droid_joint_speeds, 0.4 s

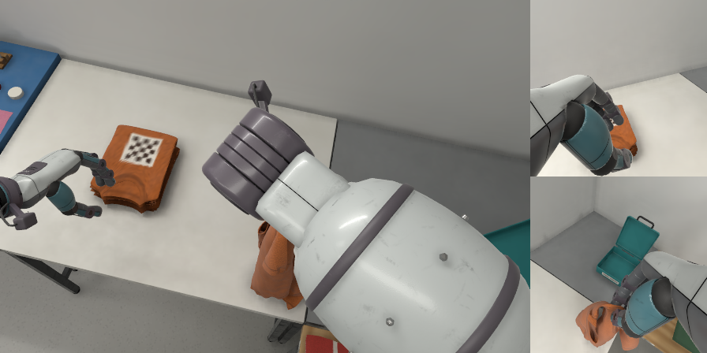R joints 31 136 39 117 121 -102 143, 545 -293 422, 21 21 -96, -7 -97 -23, 0, tips 22 52 151, 31 68 154, 6 66 153. L joints 129 57 -70 129 75 -69 73, 646 67 254, 2 -40 -92, -98 18 -10, 43, tips 22 -27 153, 30 -90 155, 6 -90 155. Torso joints 270. Base. Camera 295 -201 986, 47 -8 -88, -3 -100 7

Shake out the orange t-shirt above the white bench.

[-0.31, 0.16, 0.01, -0.04, -0.13, 0.23, 0.12, 1.00, 0.000, 0.000, 0.000, 0.000, 0.000, 0.000, 0.000, 0.000, 0.000, 0.02, -0.02, -0.06, -0.06, 0.01, -0.07, -0.44, 0.64, 0.000, 0.000, 0.000, 0.000, 0.000, 0.000, 0.000, 0.000, 0.000, 0.000, 0.000, 0.000, 0.000]
